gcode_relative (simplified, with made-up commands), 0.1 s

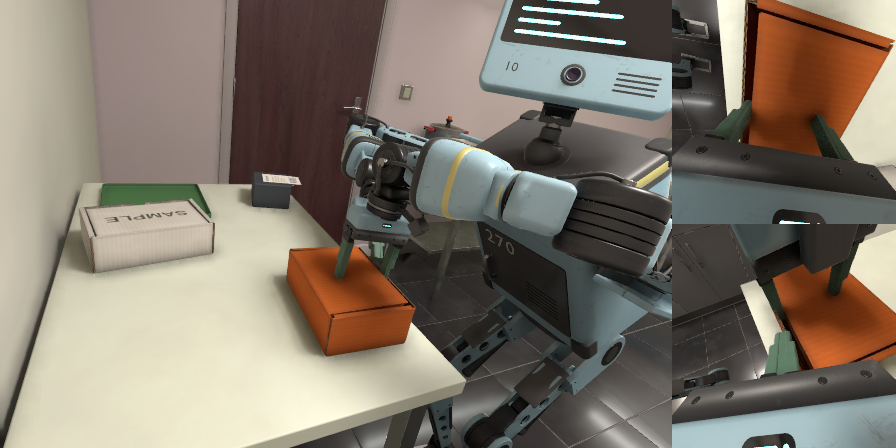R 470 -35 906, 26 78 -57, 96 -24 11, 0. L 531 22 904, 14 1 -99, 99 -2 14, 83. Base. Camera 872 559 1253, -41 -83 -38, -91 38 16

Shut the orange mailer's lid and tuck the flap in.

T1 G91 G1 X0.0 Y0.0 Z0.0 A0.0 B0.0 C0.0 S0.3
T2 G91 G1 X0.2 Y0.4 Z1.6 A0.0 B0.0 C0.0 S81.6
